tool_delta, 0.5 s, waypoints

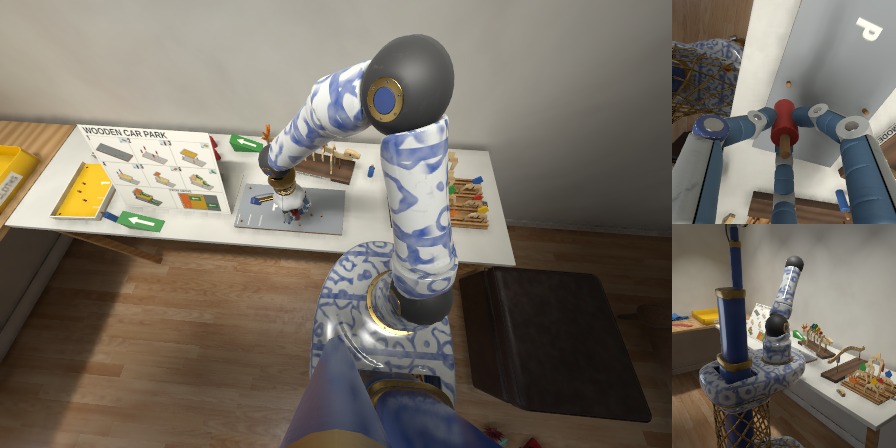R -132 650 323, 0 100 -1, 25 1 97, 17, tips 0 -16 145, 14 9 146, -14 9 146. Base. Camera 783, 0 92 40, 100 0 0

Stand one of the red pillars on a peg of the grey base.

R502499546499501499503t500527483i467480473m533480473 B500500500
